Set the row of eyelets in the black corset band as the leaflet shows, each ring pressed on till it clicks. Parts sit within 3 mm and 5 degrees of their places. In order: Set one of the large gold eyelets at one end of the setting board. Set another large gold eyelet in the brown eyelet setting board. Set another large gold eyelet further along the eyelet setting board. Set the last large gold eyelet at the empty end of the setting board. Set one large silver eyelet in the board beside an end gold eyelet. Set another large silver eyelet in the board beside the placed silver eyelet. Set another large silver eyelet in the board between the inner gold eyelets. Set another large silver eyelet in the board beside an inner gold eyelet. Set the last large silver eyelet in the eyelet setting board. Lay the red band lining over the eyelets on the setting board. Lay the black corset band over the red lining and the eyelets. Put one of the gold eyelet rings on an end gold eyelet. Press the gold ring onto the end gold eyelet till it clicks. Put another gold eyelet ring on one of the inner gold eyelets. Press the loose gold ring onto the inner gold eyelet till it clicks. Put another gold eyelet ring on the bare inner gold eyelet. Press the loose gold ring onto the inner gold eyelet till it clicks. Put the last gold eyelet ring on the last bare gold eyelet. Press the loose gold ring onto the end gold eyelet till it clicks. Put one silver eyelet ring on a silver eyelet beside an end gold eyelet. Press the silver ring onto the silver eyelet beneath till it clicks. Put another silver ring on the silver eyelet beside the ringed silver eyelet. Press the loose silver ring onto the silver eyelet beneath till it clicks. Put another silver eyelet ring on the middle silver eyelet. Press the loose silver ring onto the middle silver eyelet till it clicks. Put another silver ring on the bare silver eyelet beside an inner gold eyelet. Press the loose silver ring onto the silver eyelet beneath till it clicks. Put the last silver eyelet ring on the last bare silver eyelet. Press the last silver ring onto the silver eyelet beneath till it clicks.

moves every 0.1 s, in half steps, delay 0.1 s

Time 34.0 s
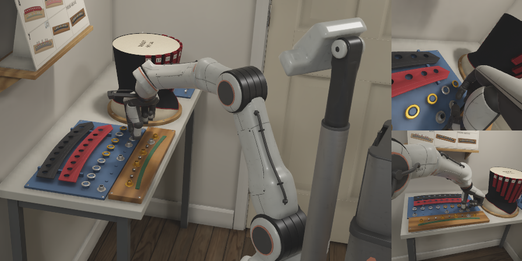C527 R466739708500600500474500596004t525548654i525585657m509562605r486557594l469555585e542646593

R502502497i501495500
Rt500502500i500496500
Rt500498500i499500500
Rt500503498i500496498m500500498r500500498l501501498
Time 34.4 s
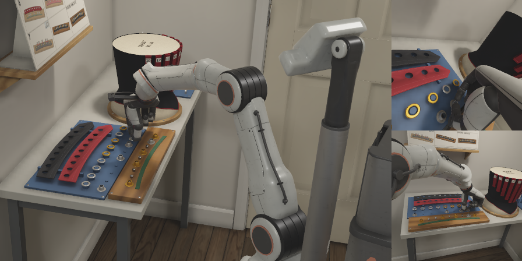C527 R466740708500600501474499596000t525551655i526580657m509562605r486557594l469555585e542646593

R502498497t501509495i502491494m500499495r500500496l501501496
R502486497t502515493i503486492r500500496
R504474493m500500495r500500496l501501496
R517468475500494500500i502486493m500500495r500500496l501501496
